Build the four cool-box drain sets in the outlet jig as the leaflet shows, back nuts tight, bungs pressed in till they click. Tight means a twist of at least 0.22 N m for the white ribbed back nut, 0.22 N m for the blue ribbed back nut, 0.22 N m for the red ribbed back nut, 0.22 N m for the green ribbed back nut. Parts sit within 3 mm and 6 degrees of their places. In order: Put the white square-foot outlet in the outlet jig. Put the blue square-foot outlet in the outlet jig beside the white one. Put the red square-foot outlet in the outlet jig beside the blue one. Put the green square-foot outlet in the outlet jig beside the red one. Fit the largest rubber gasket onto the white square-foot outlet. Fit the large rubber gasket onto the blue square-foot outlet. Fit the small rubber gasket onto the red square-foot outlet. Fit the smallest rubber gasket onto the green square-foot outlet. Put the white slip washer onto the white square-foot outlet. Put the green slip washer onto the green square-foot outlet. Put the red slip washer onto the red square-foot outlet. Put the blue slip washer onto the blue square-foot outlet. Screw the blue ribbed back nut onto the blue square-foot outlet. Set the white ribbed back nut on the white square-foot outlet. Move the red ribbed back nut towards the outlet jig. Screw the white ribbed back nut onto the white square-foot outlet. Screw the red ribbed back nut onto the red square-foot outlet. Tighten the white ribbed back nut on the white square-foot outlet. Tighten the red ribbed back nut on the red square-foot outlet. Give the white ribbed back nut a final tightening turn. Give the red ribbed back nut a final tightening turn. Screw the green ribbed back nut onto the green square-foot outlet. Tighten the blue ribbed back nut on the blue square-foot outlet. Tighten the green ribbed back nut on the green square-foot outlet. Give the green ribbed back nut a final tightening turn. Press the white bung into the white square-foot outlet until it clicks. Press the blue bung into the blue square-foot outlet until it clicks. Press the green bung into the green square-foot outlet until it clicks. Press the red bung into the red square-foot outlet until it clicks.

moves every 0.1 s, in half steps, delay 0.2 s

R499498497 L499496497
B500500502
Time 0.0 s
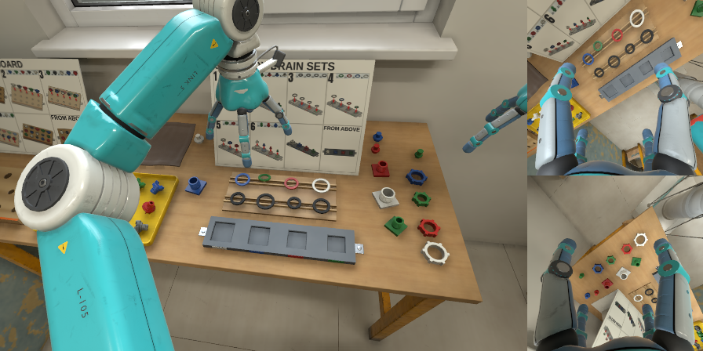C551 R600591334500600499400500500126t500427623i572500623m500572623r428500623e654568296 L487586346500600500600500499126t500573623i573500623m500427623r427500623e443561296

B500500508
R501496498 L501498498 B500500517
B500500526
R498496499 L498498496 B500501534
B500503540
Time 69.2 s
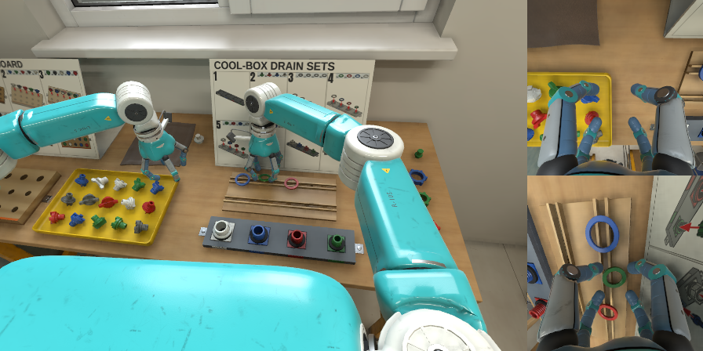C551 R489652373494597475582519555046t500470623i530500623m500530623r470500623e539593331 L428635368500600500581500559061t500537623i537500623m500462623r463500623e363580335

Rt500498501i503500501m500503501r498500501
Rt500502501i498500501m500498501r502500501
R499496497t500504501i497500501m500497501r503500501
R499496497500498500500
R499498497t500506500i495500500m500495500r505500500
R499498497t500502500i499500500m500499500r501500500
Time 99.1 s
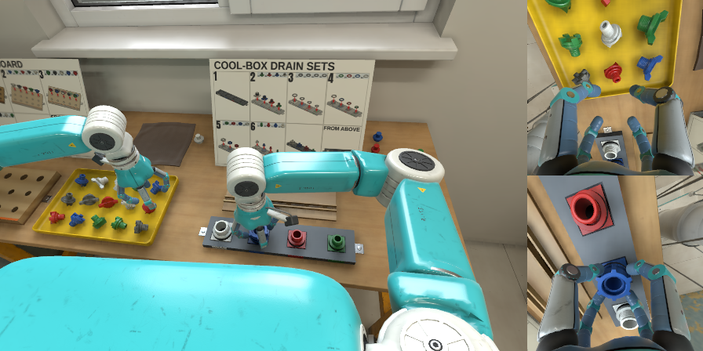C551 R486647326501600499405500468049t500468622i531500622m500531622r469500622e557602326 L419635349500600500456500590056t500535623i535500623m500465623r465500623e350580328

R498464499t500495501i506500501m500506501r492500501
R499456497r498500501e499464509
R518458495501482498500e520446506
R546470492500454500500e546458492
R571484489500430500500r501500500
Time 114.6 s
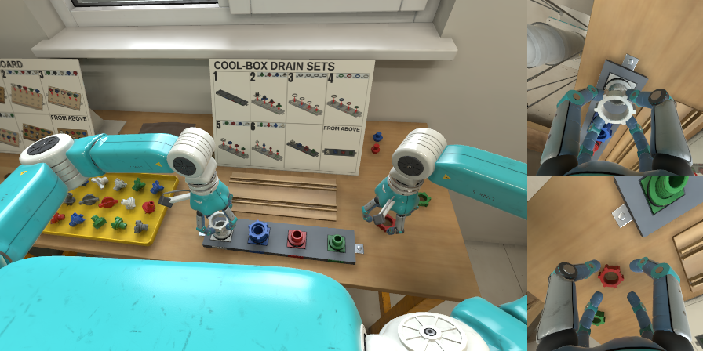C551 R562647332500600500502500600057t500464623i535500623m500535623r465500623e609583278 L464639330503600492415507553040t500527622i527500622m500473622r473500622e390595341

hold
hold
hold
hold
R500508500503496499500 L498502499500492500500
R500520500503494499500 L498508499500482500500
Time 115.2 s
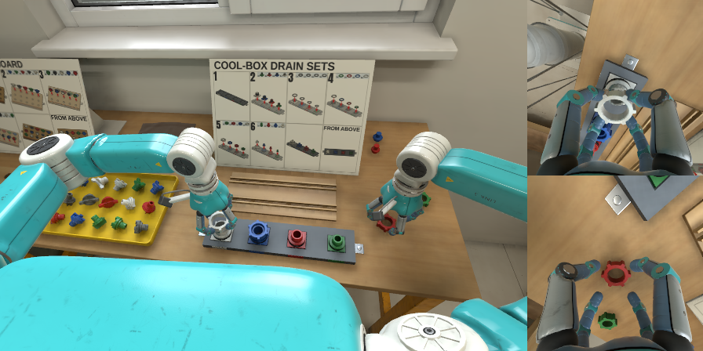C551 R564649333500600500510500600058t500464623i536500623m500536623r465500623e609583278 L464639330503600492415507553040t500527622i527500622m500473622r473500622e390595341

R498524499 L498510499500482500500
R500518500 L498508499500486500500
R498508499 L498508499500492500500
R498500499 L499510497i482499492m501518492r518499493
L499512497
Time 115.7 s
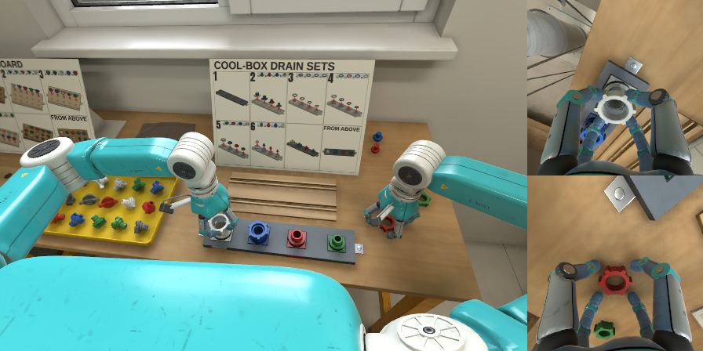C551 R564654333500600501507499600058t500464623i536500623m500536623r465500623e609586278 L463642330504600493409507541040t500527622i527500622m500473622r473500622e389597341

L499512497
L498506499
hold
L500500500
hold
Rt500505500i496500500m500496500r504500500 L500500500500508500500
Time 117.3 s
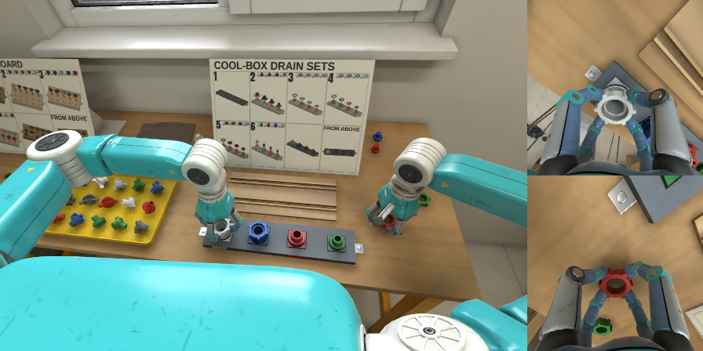C551 R563649333500600501498499600034t500478622i527500623m500525622r477500622e609584278 L463645330493600496542507590040t500527622i527500622m500473622r473500622e395593342

R403448480498428499500 L498500499498612499500i481499492m502518493r517499494
R379470476498420499500 L498500499500612500500i482499492m502518493r517499494
R370484475500418500500i481500492m500483493r516500493 L498502499500612500500i482499492m502518493r517499493
R370488475500420500500t500510495 L498500499500612500500i482499492m502518493r517499493
R379494476500424500500i480500491m500482492r517500493 L498500499500612500500i482499492m502518493r517499493
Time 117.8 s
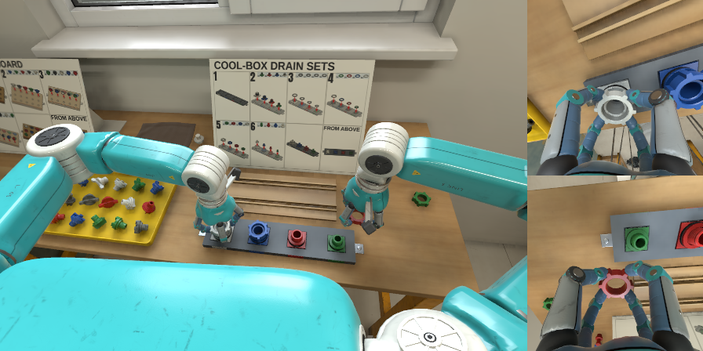C551 R536638328500600501435499576034t500478622i527500623m500525622r477500622e601586296 L463645330493600504599507509040t500527622i527500622m500473622r473500622e396590343

R393498478500432500500 L498500499500612500500i482499492m502518493r517499494
R417504481500446500500 L498500499500614500500i482499492m502518493r517499494e487484498
R443510489500462500500 L498500499500612500500i482499492m502518493r517499494
R471508493500480500500 L498500499500612500500i482499492m502518493r517499494
L498500499500612500500i482499492m502518493r517499493
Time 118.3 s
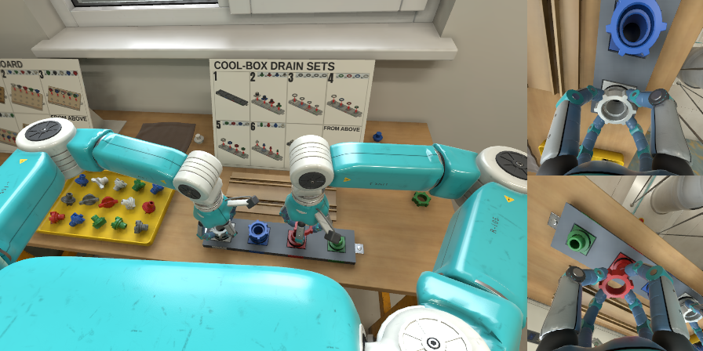C551 R510639323500600500404500528033t500479622i527500623m500525622r477500622e582592315 L463645330499600508557507418040t500527622i527500622m500473622r473500622e393586343

L497500501501610498500i482499492m502518493r517499493
L497500501501610498500i482499492m502518493r517499493
L497500501500612500500i482499492m502518493r517499494
L499500502500612500500i481499492m502518493r517499494
L499500502500610500500i481499492m502518493r517499494
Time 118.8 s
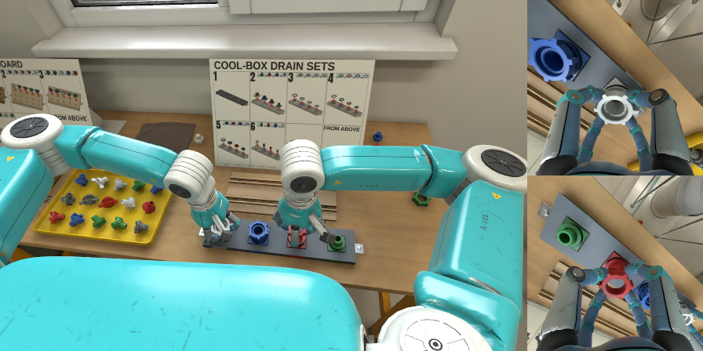C551 R509640323500600500403499526033t500479622i527500623m500525622r477500622e581593316 L463645330507600505458507410040t500527622i527500622m500473622r473500622e389583343

L499500502500610500500i481499492m502518493r517499494
L499500502500612500500i481499492m502518493r517499494
L499500502501604498500i481499492m502518493r517499494
L500500500500564500500i481499492m502518493r517499494
L500500500500522500500i481499492m502518493r517499494
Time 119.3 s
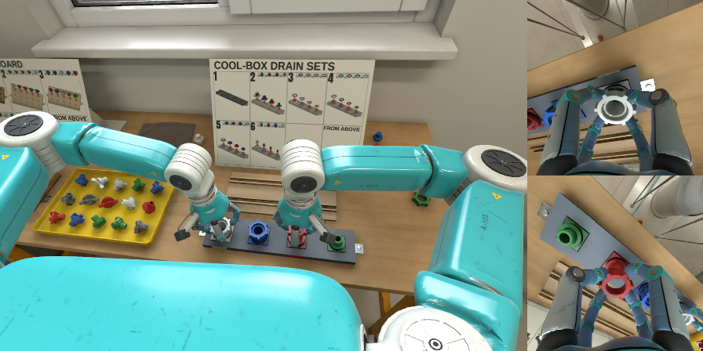C551 R509640323499600500403499526033t500479622i527500623m500525622r477500622e581593316 L463646330508600497401507489040t500527622i527500622m500473622r473500622e388582343

Li481499492m502518493r517499494
Li481499492m502518493r517499494
R500498500 Li481499492m502518493r517499494
R500508500501494503500 Li481499492m503518493r517499494
R498520499501488503500 Li481499492m503518493r517499494
R498520499501490503500 Li481499492m503518493r517498494
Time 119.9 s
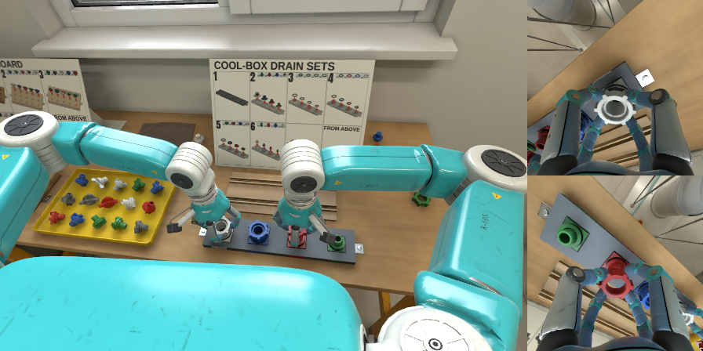C551 R509640323499600500403499525033t500479622i527500623m500525622r477500622e581593315 L463646330507600496400507499040t500527622i527500622m500473622r473500622e388582343

R500514500 Li481499492m503518493r517498494
R500512500500500500500 Li481499492m503518493r517498494
R500512500 Li481499492m503518493r517498494
Li481499492m503518493r517498494
Li481499492m503518493r517498494
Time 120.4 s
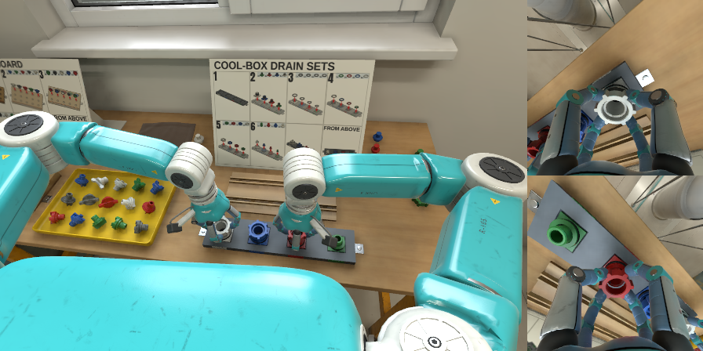C551 R509645323498600500402498520033t500479622i527500623m500526622r477500622e581596315 L463646330507600496400507499040t500527622i527500622m500473622r473500622e388582343

Li481499492m503518493r517498494
Li481499492m503518493r517498494
L500498500500500500500i481499492m503518493r517498494
Li481499492m503518493r517498494
Li481499492m503518493r517498494
Rt500509496i480501492r517501492 Li481499492m503518493r517498494
L500498500500500500500i481499492m503518493r517498494
Li481499492m503518493r517498494
Ri480501492r517501493 Li481499492m503518493r517498494
Li481499492m503518493r517498494
Ri480501492r517501492 Li482499492m503517493r516499494
R498500499500528500500i480501492r517501492 Lt500495498i491499497m501508497r508499498
R499500497500574500500i480501492r517501492 L500500500498496499500t500501500i500500501m500500501r500500501
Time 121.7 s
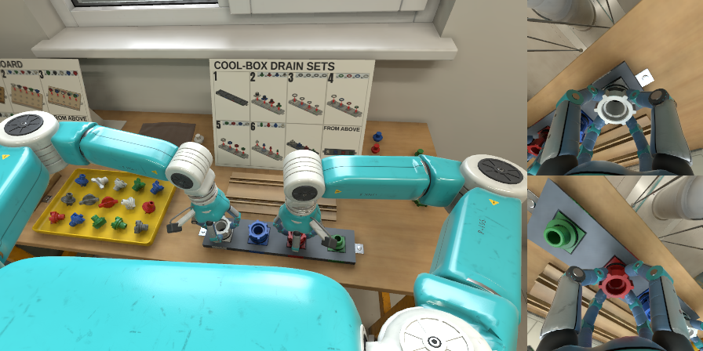C551 R509646323498600500402498520033t500479622i527500623m500525622r477500622e582596314 L463646330507600496400507500040t500527622i527500622m500473622r473500622e388582343

R499500497502604501500i480501492r517501493 L500500500497494501500t500502500i501500500m500499500r498500500
R499500497502612501500i480501492r517501493 Lt500503500i503500500m500497500r497500500
R498500499500614500500i480501492r517501492 L498500499500490500500t500504500i504500499m500496499r496500499
R498500499500614500500i480501492r517501492 L498498499500482500500t500509500i509500500m500490500r491500500
R498500499502612501500i480501492r517501492e493506503 L500496500498454503500t500510501i511500501m500489501r489500501
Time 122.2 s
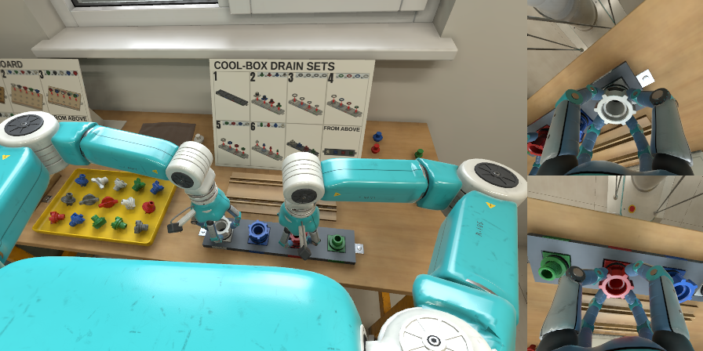C551 R508646323499600502444498583033t500479622i527500623m500525622r477500622e580600314 L463646330507600496400507497045t500529622i529500622m500471622r471500622e388582343

R498500499502612501500i480502492r517501492e497494505 L502496501497416508500i508500501m500489501r492500501
R498500499499614502500i480502492r517502492 L501494498496392509500t500503501i504500501m500495501r497500501
R498500499499614502500i480502492r517502492e495496504 L501494498498384511500t500499500m500499500
R498500499502614501500i480502492r517502493e494492506 L501494498499384509500t500499500m500502500
R498500499502614501500i480502492r517502493 L501494498502384508500i499500500
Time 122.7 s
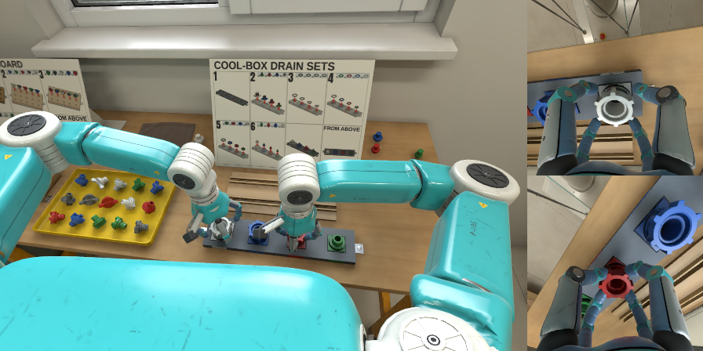C551 R508646323501600502544498590033t500479622i527500623m500525622r477500621e579600315 L463646330504600498424501435067t500540623i539500623m500459623r461500623e390582343

R498500499500612500500i480502492r517502493e496506502 L499494497501384506500
R500500500499612502500i480502492r517502493e498490503 L501496498501384503500
R499500502501614503500i480502492r517502493 L498496499502382501500
R500500500502614501500i480502492r517502493 L501496498502384501500
R500500500500612500500i480502492m501482492r517502493 L501496498500384500500
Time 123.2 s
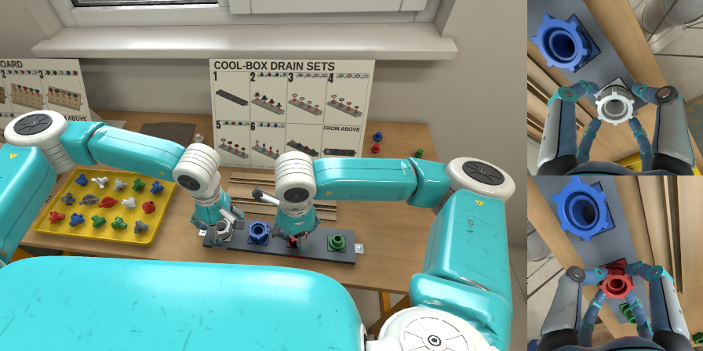C551 R507646323502600500600498506033t500479621i527500623m500526622r477500622e578599316 L463645330500600500524500403064t500539623i539500623m500461623r462500623e392583343

R500500500499612502500i480502492m501482492r517502493e502490501 L500498500500384500500
R500500500501614503500i480502492m501482492r517502493 L498498499500384500500
R500500500502612501500i480502492m501482492r517502493 L499496497500384500500
R500500500500612500500i480502492m501482492r517502493 L499496497500384500500
R500500500499612502500i480502492r517502493 L500496500500384500500e500500500
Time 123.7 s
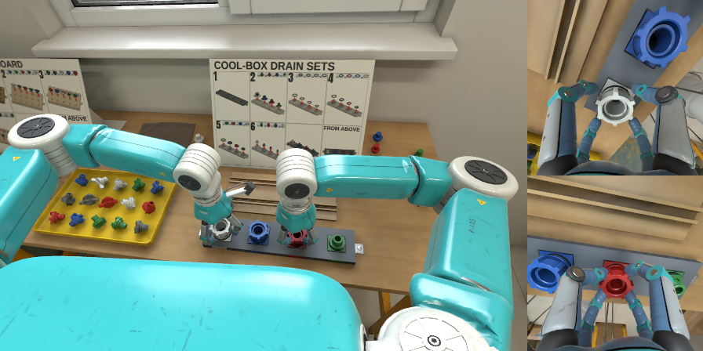C551 R508646324501600498554498416033t500479621i527500623m500526622r477500622e579600316 L463645330500600500597500477064t500539623i539500623m500461623r462500623e392585343

R501500498501614503500i480502492m501482493r517502493e505510492 L500496500499382502500
R499500497502614501500i480502492m501482493r517502493e505498496 L498496499501382503500
R499500497502612501500i480502492m501482493r517502493e506490499 L499498497502384501500
R499500497502612501500t500509497i480502492m501482493r517502493 L499498497500384500500
R499500497499612502500i480502492m501482493r517502493 L499496497500384500500
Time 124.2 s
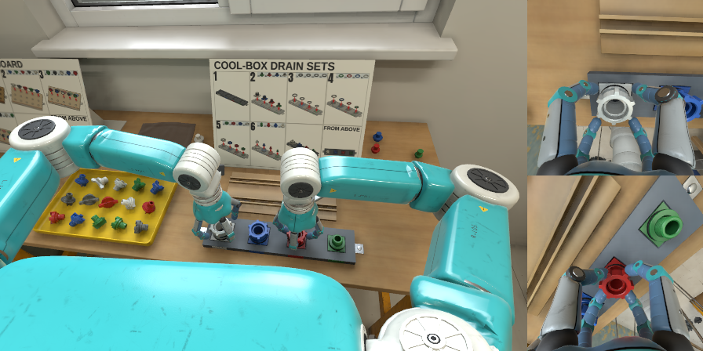C551 R508647324499600498454498411033t500479621i527500623m500526622r477500622e580601314 L463645330500600500564500577064t500539623i539500623m500461623r462500623e392586343

R499500497499612502500i480502492m501482493r517502493 L500496500502384501500
R499500497502584501500t500509496i480503492m501482492r517502492 L500496500500384500500
R498500499502540501500i480503492m501482492r517503492 L500498500500384500500
Ri480503492m501482492r517503492 L498498499499384502500
Ri480503492m501482492r517503492 L501496498499384502500
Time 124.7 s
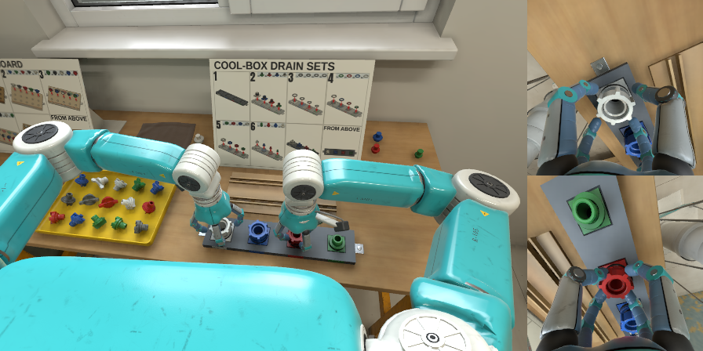C551 R509647323498600500402498479033t500479622i527500623m500526622r477500622e580604313 L463645330500600500462500592064t500539623i539500623m500461623r462500623e391589342

Ri480503492m501482492r517503492 L501496498500412500500
Ri480503492m501482493r517503493 L498498499500460500500
Ri480503492m501482493r517503493
Ri480503492m501482493r517503493
R500498500i480503492m501482492r517503492
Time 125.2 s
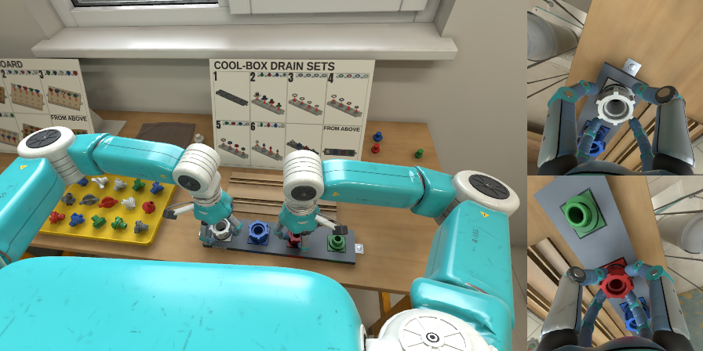C551 R509647323498600500402498481033t500479622i527500623m500525622r477500622e580605313 L463645330500600500410500544064t500539623i539500623m500461623r462500623e391591342

Ri480503492m501482492r517503492
Ri480503492m501482492r517503492
Ri480503492m501482492r517503492
Ri480503492m501482492r517503492
Ri480503492m501482493r517503493
Ri480503492m501482493r517503493
Ri480503492m502482493r517503493
Ri480503492m502482492r517503492
Rt500506498i486502496m501488496r511502496 Lt500494500i494500500m500506500r506500500
Rt500501499i497501499m500497499r503501499 L501494498502500501500t500488500i488500500m500512500r512500500
Rt500499500i501500500m500501500r499500500 L501494498502504501500t500493500i494500500m500506500r506500500
R498500499500498500500t500498500i502500500m500502500r498500500 L501496498500508500500t500495499i492500498m500508498r508500498
Rt500497500i503500500m500503500r497500500 L500498500500522500500t500491497i486500495m500514495r515500495
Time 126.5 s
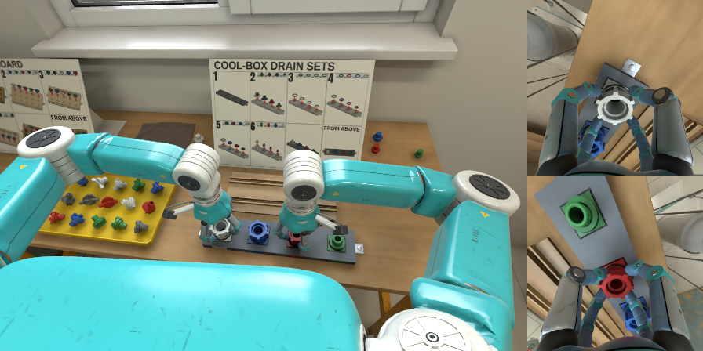C551 R509647323498600500402498481035t500478622i529500623m500527622r476500622e580604313 L463645330499600500411499545048t500530623i531500623m500469623r469500624e392591342

R498498499500496500500t500492500i505500500m500505500r494500500 L498498499500560500500t500486495i480500493m500520493r521500492
R498498499500494500500t500488501i507500500m500509501r490500501 L498498499501594498500
R499496497500488500500t500491501i504500500m500509501r489500501 L498500499501608498500t500487496i481500494m500518494r519500493
R499496497501470498500i501500500m500504501r494500501 L501500498500610500500i482500493
R498496499501436498500m500499500 L500500500500610500500m500518493
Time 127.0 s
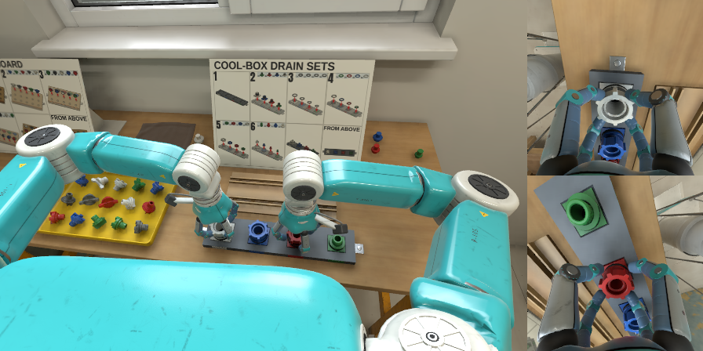C551 R508647323498600499403498475054t500467623i535500623m500535623r467500622e580605313 L463645330500600501454500589041t500527622i527500622m500473622r473500622e391590342

R498494499501406498500m500498500 L500500500500612500500
R498494499501394498500r501500500 L498500499500612500500
R498494499502392497500 L498500499500610500500
R498494499502392497500 L500500500498610499500
R499494497501392498500 L500500500498610499500
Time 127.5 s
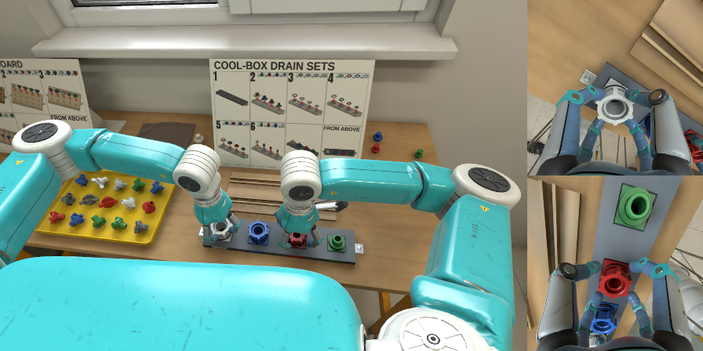C551 R508646323500600500453499412055t500466623i535500623m500535623r465500623e580601315 L463645330500600500554500584041t500527622i527500622m500473622r473500622e392587343

R499496497500392500500 L500500500501610498500
R501496498500392500500 L498500499501610498500
R500496500499392497500 L500500500500610500500
R498496499501392498500 L500500500500610500500
R498498499500390500500 L500498500500612500500
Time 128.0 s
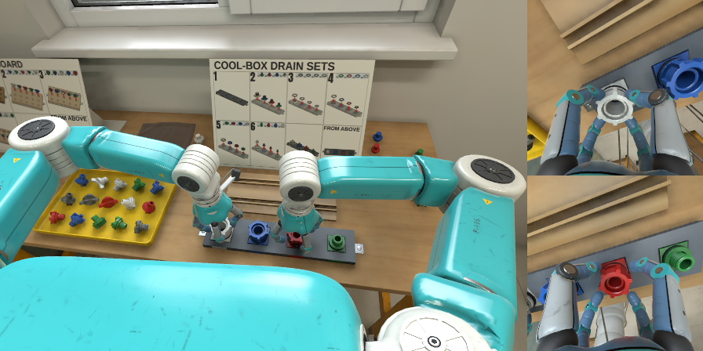C551 R508646323500600500550500414055t500466623i534500623m500535623r465500623e580597316 L463646330500600500600500497041t500527623i527500622m500473622r473500622e392585343

R501498498498392499500 L500498500500610500500
R500496500498392499500e502478504 L500500500500610500500
R500496500500392500500 L500500500500610500500
R501496498500392500500 L500498500500610500500
R501496498501392498500 L500498500500612500500
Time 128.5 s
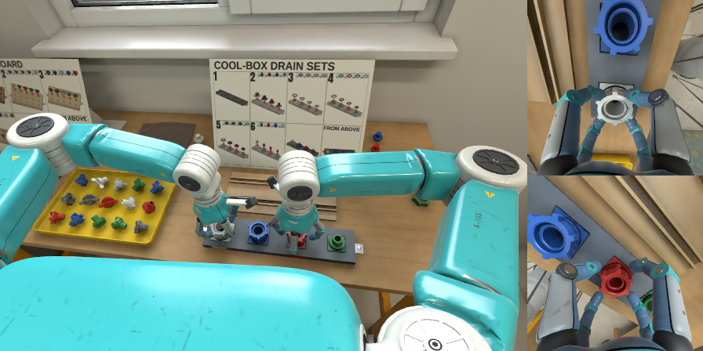C551 R508646323500600500600500498055t500466623i534500623m500535623r465500623e580592316 L463646330500600500547500412041t500527623i527500622m500473622r473500622e392583343

R498496499501392498500 L500500500500610500500
R498496499498400499500 L500498500500602500500
R501498498498428499500 L500498500500574500500
R501498498500452500500 L500498500500548500500
R500496500500462500500 L500498500500538500500
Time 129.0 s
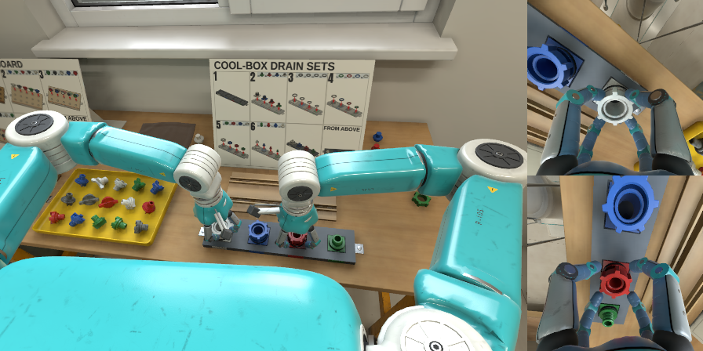C551 R508646323500600500563500578055t500466623i534500623m500535623r465500623e580590317 L463646330499600500458499409041t500527623i527500622m500473622r473500622e393582343

R500496500500466500500 L500498500500536500500
R498496499500466500500 L500498500500536500500
R498496499500464500500 L500498500500536500500
R500496500500464500500 L500498500500536500500
R501498498500464500500 L500498500500536500500
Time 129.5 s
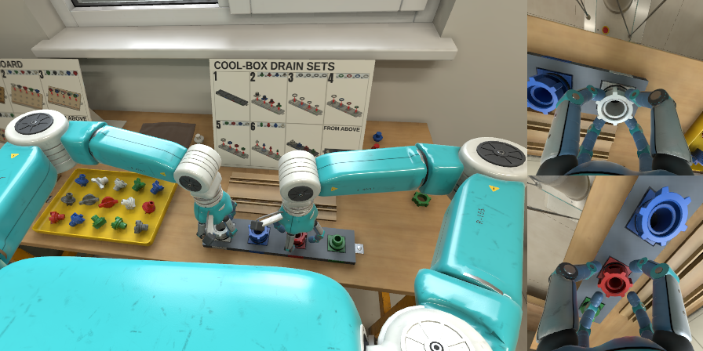C551 R508646323500600500532500595055t500466623i534500623m500535623r465500623e580589317 L463646330499600500429499429041t500527623i527500622m500473622r473500622e393582343

R501498498500464500500 L500498500500536500500
R500496500501466498500 L498498499501536498500
R500496500501466498500 L498498499501536498500
R498496499500464500500 L500498500500536500500e500492500
R499496497500464500500 L500498500500536500500
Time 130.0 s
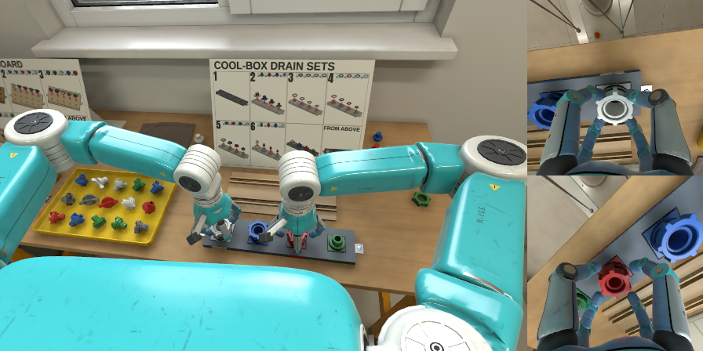C551 R508646323500600500499500600055t500466623i534500623m500535623r465500623e580588317 L463646330500600500409500458041t500527623i527500622m500473622r473500622e392582343

R501498498500466500500 L501498498500536500500
R500498500500466500500 L498498499500536500500
R500496500498464499500 L500498500500538500500
R499496497498464499500 L500498500500538500500
R498496499500456500500 L500498500500532500500
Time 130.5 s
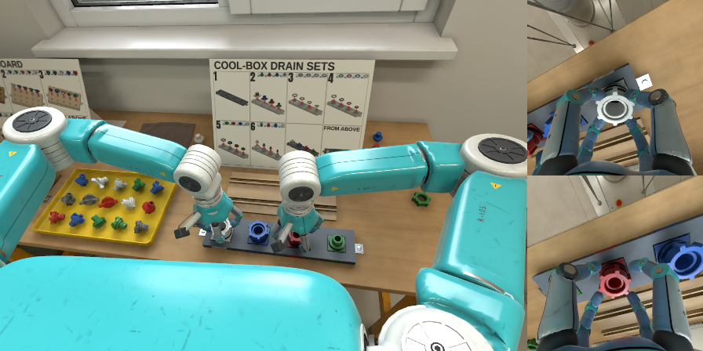C551 R508646323500600500466500594055t500466623i534500623m500535623r465500623e580587317 L463646330499600500400499491041t500527623i527500622m500473622r473500622e393580343

R500496500500428500500
R501496498501404498500 L501498498500504500500
R499498497501394498500
R498498499500406500500e496488502
R500496500500446500500
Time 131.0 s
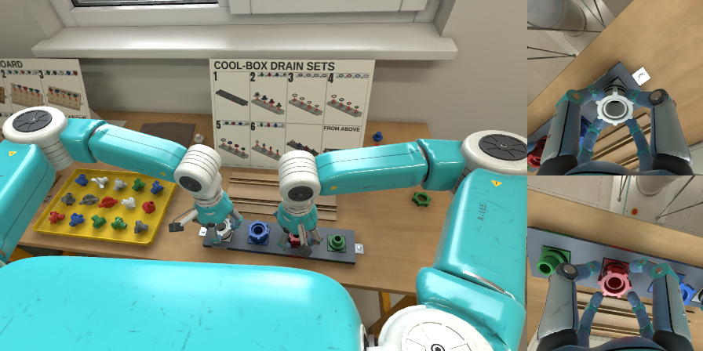C551 R508646323500600500412500548055t500466623i534500623m500535623r465500623e580586317 L463646330499600500400499506041t500527623i527500622m500473622r473500622e393580343

hold
R501496498500498500500
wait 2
Rt500505500i494500500m500494500r505500500 Lt500492497i488500496m500512496r512500496
R499496497500504500500t500511500i488500500m500488500r512500500 Lt500498499i497500499m500503499r503500499
R499496497500508500500t500507500i494500500m500493500r506500500 Lt500501500i501500500m500499500r499500500
